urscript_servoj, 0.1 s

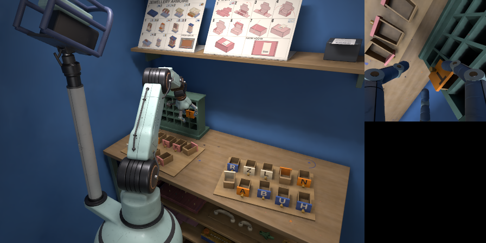R joints -22 37 75 -13 43 29, 639 229 205, 36 2 -93, 93 1 36, 71, tips 0 -43 147, 38 22 147, -38 22 146. Torso joints 307. Base. Camera -458 -532 871, 71 52 -47, 56 -82 -6
servoj([-0.3886, 0.6538, 1.3108, -0.2264, 0.7473, 0.5105])
rq_move(128)
set_thumb([0.000, -0.043, 0.147])
set_index([0.038, 0.022, 0.147])
set_middle([-0.038, 0.022, 0.146])
set_torso([0.307])
set_base([0.000, 0.000, 0.0000])

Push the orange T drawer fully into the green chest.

servoj([-0.3651, 0.6353, 1.3662, -0.2531, 0.7070, 0.5357])
set_thumb([0.000, -0.043, 0.146])
set_index([0.038, 0.021, 0.147])
set_middle([-0.038, 0.022, 0.147])
